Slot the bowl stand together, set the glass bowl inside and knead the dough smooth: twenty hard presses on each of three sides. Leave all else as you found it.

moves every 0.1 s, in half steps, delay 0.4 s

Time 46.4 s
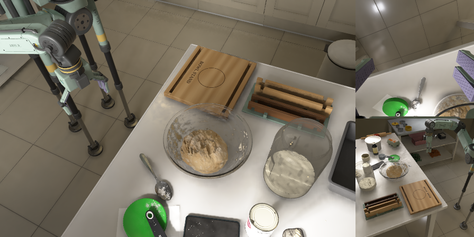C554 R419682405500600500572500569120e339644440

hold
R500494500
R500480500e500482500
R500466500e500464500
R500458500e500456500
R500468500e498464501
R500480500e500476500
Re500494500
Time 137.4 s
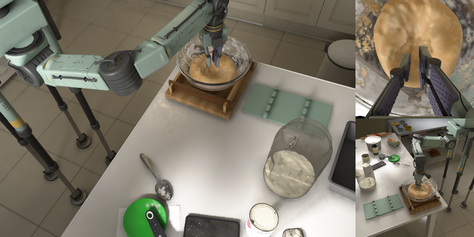C554 R520697459500600500596500529018e453648399

R481488497502500499540
R480488495502500499540
R480490495501502498533
R478490496
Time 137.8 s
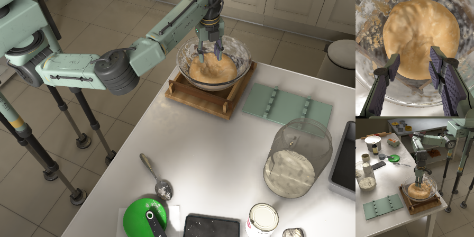C554 R517690459502600500596498529053e451645397

R480490495e486486487
R482492497499500498500
R487496499
R496498499
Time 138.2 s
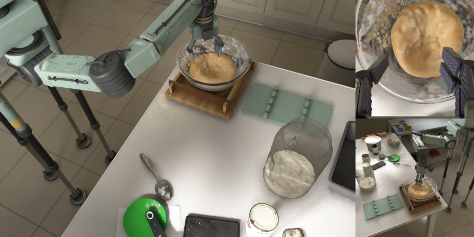C554 R512688458504600501596496528089e448644393

hold
hold
R496524501
R494548502501502498500
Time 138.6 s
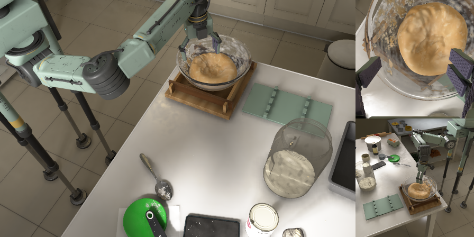C554 R509686457506600501596494528104e446642390

R498560501503502495500
R504558501504502491500
R512552505504502484500e492522477
R520546505506500476500e486518473
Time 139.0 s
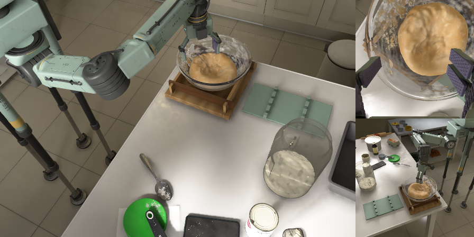C554 R508688457505600501596494528104e446642390

R520534505508500471500
R518520505510500468500
R514512504507500473500
R509508504505500480460
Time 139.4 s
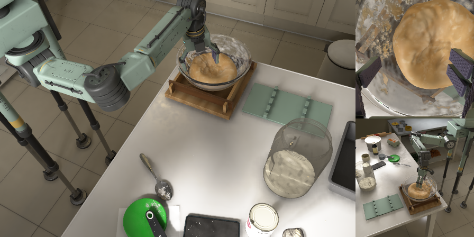C554 R509700458513599503596487526104e445648385

R502506501503500489460
R498508499501500498460
R497508497500498500460
R497508497500500500460
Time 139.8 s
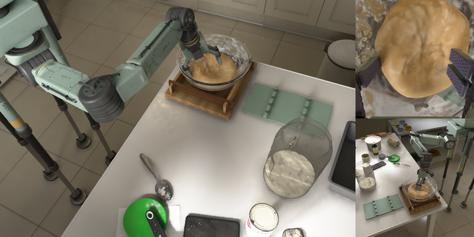C554 R513705459533594509591466525105e441652379

R498508499501500498460
R499508498501500498460
R499508498499500498460
R499508498499500498460
